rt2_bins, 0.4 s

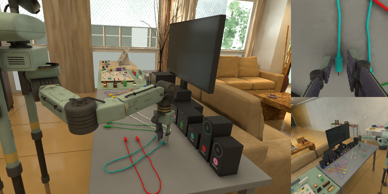R 749 -149 34, 5 4 -100, -60 80 0, 26. Base. Camera 477 -856 487, 23 92 -32, 97 -23 4

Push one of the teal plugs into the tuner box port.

0 128 128 116 128 128 128 199 128 128 128
